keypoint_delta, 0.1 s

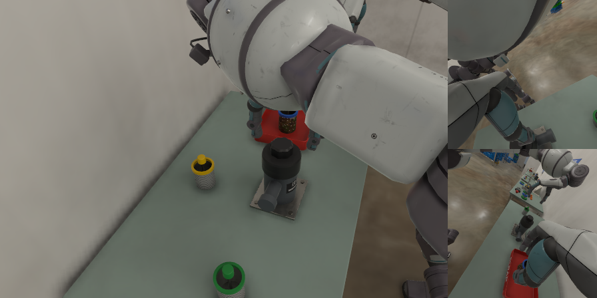R 302 403 850, 0 100 0, -57 0 -82, 50, tips 21 23 153, 30 93 155, 5 93 154. L 81 381 465, 0 100 -1, -94 0 35, 85, tips 21 -5 153, 30 -111 155, 5 -110 154. Camera 1448, -6 66 75, 100 9 0

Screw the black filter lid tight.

done
